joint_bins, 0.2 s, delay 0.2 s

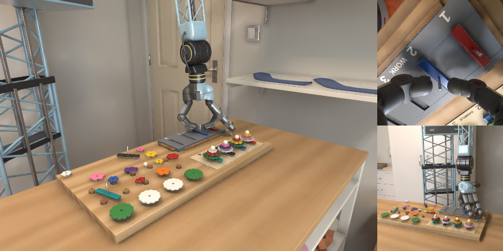R joints -15 74 -5 98 46 6 -48, 668 109 54, 7 1 -100, 96 27 6, 18, tips 0 -22 157, 30 116 164, 0 19 160, -30 116 164. Torso joints 880. Camera 895 -757 373, -28 90 -32, 95 30 -1

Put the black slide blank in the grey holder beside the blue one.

135 121 131 136 122 126 122 31 128 128 128 128 129 128 128 128 128 128 129 128 128
